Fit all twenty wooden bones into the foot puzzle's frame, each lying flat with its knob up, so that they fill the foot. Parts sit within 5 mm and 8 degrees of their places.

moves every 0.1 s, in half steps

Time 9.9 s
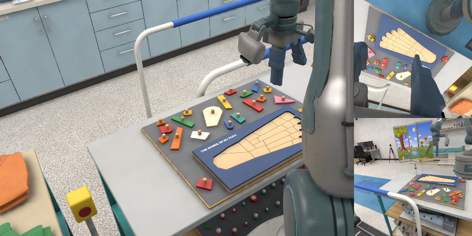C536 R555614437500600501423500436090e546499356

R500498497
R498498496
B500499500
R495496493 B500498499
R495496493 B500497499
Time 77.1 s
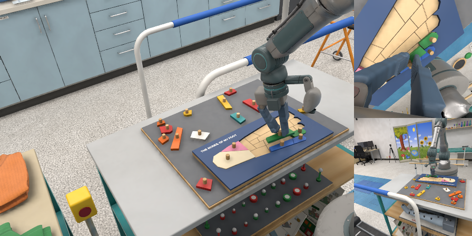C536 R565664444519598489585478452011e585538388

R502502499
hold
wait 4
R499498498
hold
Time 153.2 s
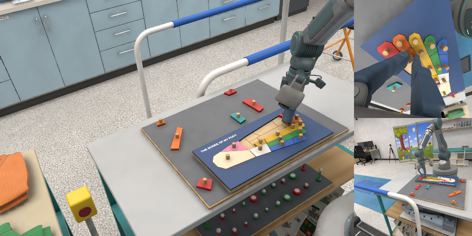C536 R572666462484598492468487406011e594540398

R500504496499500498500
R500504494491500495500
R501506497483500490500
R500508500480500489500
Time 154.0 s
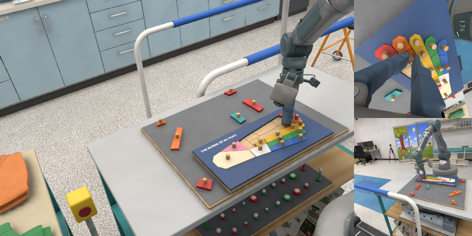C536 R573669462491597478467477409011e592545406

hold
hold
R501500497500500500506
R500500496498500501500
R499496494
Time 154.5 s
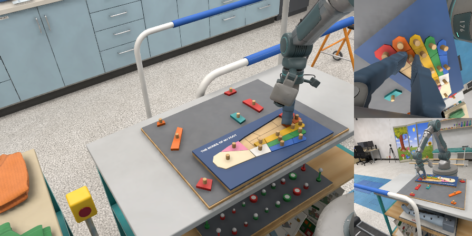C536 R573669462491597478467476409017e592545406

R498488495
R498474496
R497464497
R484460498502502499500
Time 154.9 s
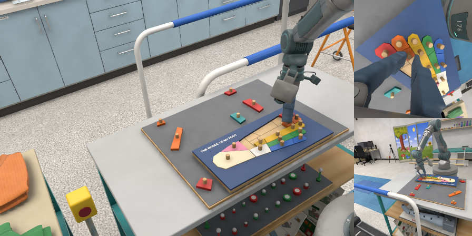C536 R572666462491597477467476409017e592543404

R463464497500504500500
R435478497500508500500
R412490495500510500500
R386498495500514500500
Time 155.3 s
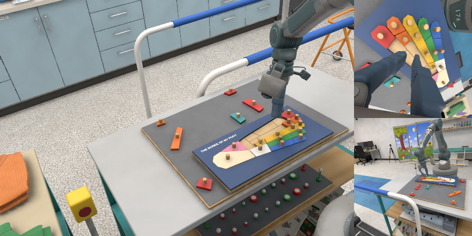C536 R564660462491597478463476410017e588543402

R371498494501516502500
R365498494501518502500
R364498493501518502500
R365498494501518502500
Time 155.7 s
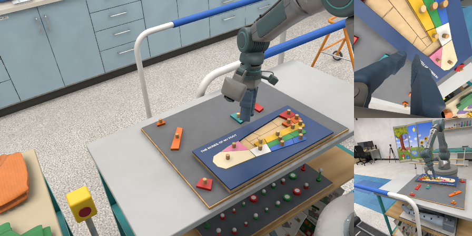C536 R535660461489597480452477415017e578546403

R364498494501518502500
R364498495501518502500
R365498497501518502500
R364498496500518503500
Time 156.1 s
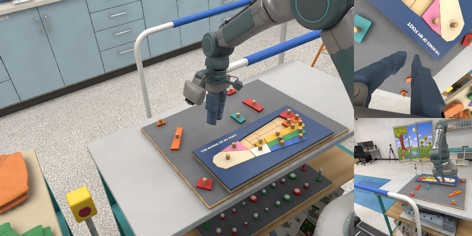C536 R507660460487597481442477422017e565551405

R367498495500516503500
R383498496501514504500
R405500497503512503500
R436506499500510503500
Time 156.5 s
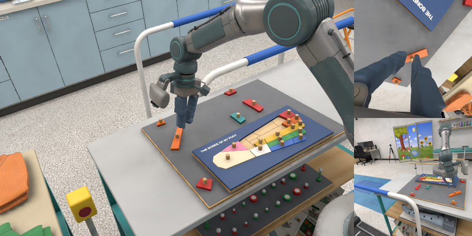C536 R484660459484597483435477428017e553559407

R462514499500506503500
R485512502
R497506500
hold
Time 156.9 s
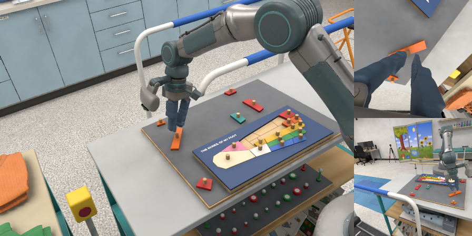C536 R478663459483597483433476430017e550562408

hold
hold
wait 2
R504496501
hold
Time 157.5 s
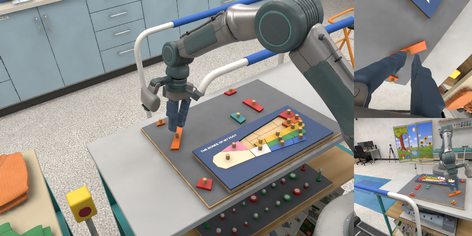C536 R478663459483597483433476430017e550562408

hold
R503498500
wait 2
R510508492
R515518487
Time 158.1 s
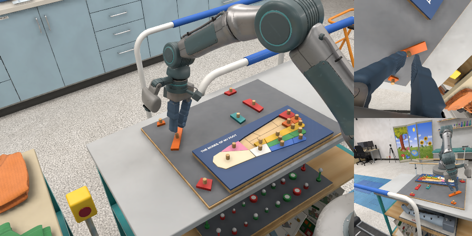C536 R479664459483597483433476430017e550561408

R515526487
R508526491
R504526496
R503520497
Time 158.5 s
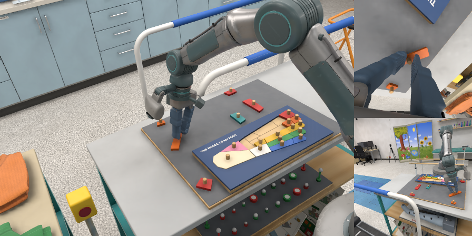C536 R481669457483597483433476430017e550562408

R504512498
R504508498500500500493
hold
hold
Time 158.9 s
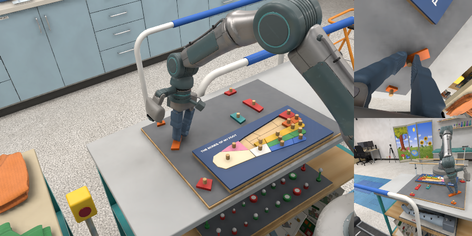C536 R481672457483597483433476430012e550562409

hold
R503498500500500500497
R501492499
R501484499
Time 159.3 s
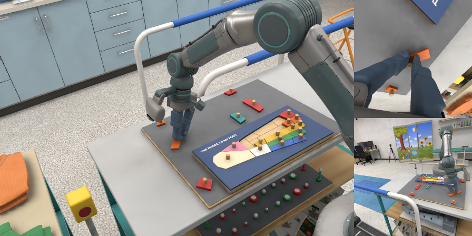C536 R481671457483597483433476430011e550562409

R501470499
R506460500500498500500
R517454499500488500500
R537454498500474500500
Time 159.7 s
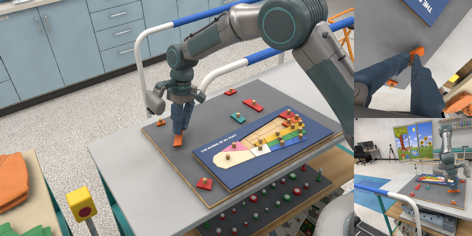C536 R482665457484597483435476428009e552560407

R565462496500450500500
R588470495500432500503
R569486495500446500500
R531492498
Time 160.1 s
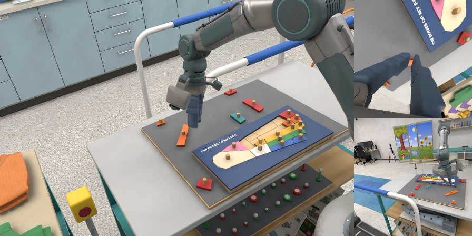C536 R496659456490597479467477409009e558555406

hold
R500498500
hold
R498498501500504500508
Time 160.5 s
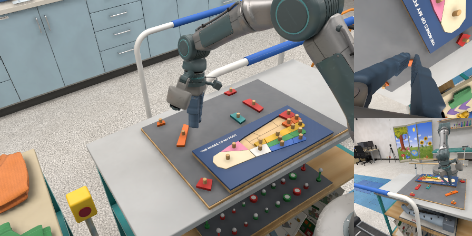C536 R496659457491597478467477409009e558556406

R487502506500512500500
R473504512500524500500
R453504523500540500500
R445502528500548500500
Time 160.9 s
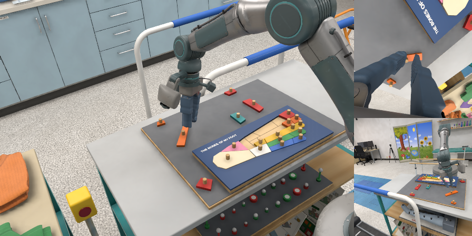C536 R489660460487597480449477417017e555558408

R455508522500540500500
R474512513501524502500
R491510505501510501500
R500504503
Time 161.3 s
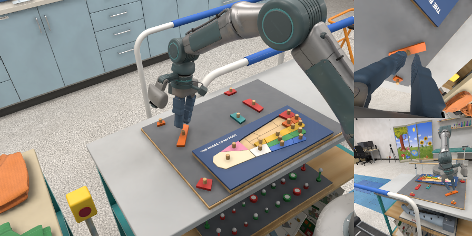C536 R484663463485597482437477426017e552561410

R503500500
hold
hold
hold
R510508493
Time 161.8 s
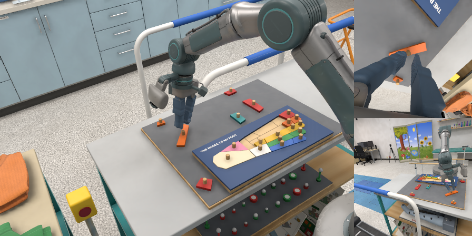C536 R484663463484597483437477426017e552561410

R516520487500502500500
R516528487
R510526493
R506524497
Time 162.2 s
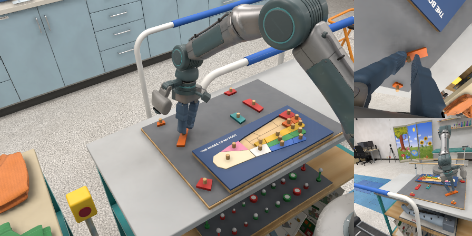C536 R486668461484597483437477426017e553561410

R503520497
R501514499
R503508497500500500493
hold
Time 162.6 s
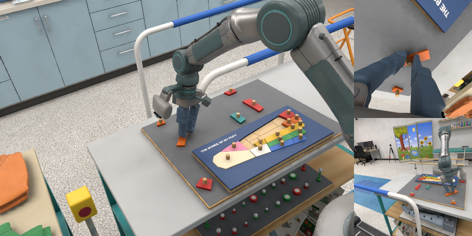C536 R486671461484597483437477426017e552562410

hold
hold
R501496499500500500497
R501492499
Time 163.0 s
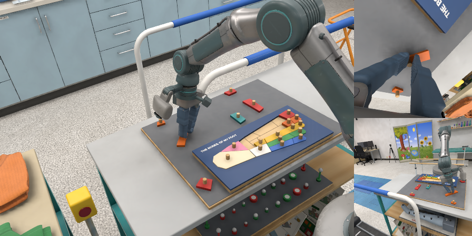C536 R486672461484597483437477426011e552562411

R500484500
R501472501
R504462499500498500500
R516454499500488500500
